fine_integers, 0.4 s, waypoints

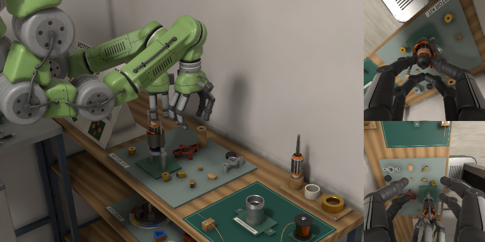R 456 -227 243, 0 0 -100, -100 -1 0, 57, tips 18 -36 146, 18 37 146, -18 37 146, -18 -37 146. L 454 -65 192, 0 0 -100, 58 81 0, 17, tips 18 15 146, 18 -18 146, -18 -3 145, -18 6 145. Base. Camera -329 -1300 927, 51 73 -46, 81 -59 -5
45642,-22728,24333,-22288,22085,29,5744,1811,-3630,14602,1842,3713,14632,-1842,3714,14637,-1842,-3732,14632,45406,-6527,19248,9594,29898,-30,1741,1831,1520,14562,1842,-1821,14582,-1842,-334,14530,-1842,573,14505,0,0,0

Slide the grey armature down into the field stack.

45702,-22732,24315,-22299,22099,17,5726,1807,-3642,14603,1842,3678,14628,-1842,3742,14574,-1842,-3728,14634,45647,-6503,19293,9605,29895,-30,274,1840,-1514,12815,1842,2676,11590,-1842,3633,11250,-1842,-3319,11424,-14,1,0
